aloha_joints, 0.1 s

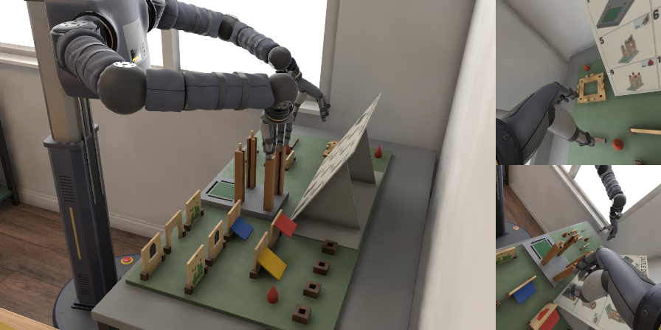R joints 92 53 -99 85 129 -70 -77, 525 -224 235, 1 2 -100, -17 99 2, 19, tips 15 29 124, 21 63 126, 4 63 125, -13 63 122, -28 66 109. L joints 64 47 -77 99 36 -72 73, 600 239 134, 0 -1 -100, -97 -26 0, 88, tips 15 5 125, 21 -97 127, 4 -99 125, -12 -100 122, -28 -100 105. Torso joints 761. Base. Camera 648 -1292 784, -14 87 -48, 99 17 2
[1.110, 0.826, -1.352, 1.732, 0.637, -1.256, 1.272, 0.92, 0.015, 0.005, 0.125, 0.021, -0.097, 0.127, 0.004, -0.099, 0.125, -0.012, -0.100, 0.122, -0.028, -0.100, 0.105, 1.605, 0.923, -1.723, 1.490, 2.247, -1.224, -1.336, 0.20, 0.015, 0.029, 0.124, 0.021, 0.063, 0.126, 0.004, 0.063, 0.125, -0.013, 0.063, 0.122, -0.028, 0.066, 0.109, 0.761, 0.000, 0.000, 0.000]

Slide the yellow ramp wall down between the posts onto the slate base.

[1.104, 0.824, -1.354, 1.727, 0.632, -1.250, 1.274, 0.92, 0.015, 0.006, 0.125, 0.021, -0.101, 0.125, 0.004, -0.100, 0.125, -0.012, -0.101, 0.122, -0.028, -0.100, 0.105, 1.574, 0.892, -1.727, 1.380, 2.270, -1.348, -1.541, 0.16, 0.015, 0.032, 0.123, 0.021, 0.060, 0.125, 0.004, 0.062, 0.125, -0.013, 0.063, 0.122, -0.028, 0.065, 0.109, 0.764, 0.000, 0.000, 0.000]
